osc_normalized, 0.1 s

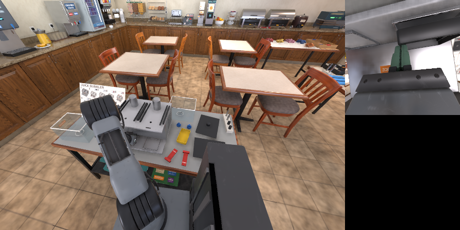R 288 -421 806, -4 -67 -74, 100 -8 1, 2. Base. Head -83 43. Camera -50 83 1530, 9 -73 -68, -99 -12 0

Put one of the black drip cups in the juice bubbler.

[0.000, 0.000, 0.000, 0.000, 0.000, 0.000, 0.99, 0.000, 0.000, 0.000, 0.000, 0.000]
